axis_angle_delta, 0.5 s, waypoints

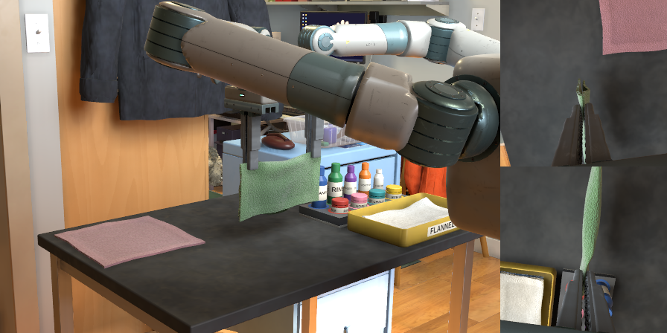R 596 -37 947, 1 0 -100, 100 -1 1, 5. L 595 157 946, 0 0 -100, 100 -1 0, 5. Base. Camera -535 1108 1274, 75 -63 -22, -64 -77 1

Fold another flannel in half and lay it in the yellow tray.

right position: -9.7 -3.3 0.9; rotation: 0.11 0.95 0.31 1.4; gripper: 0.4
left position: -9.7 -3.3 0.9; rotation: 0.22 0.97 0.02 1.2; gripper: 0.5
base: 0.0 0.0 0.0
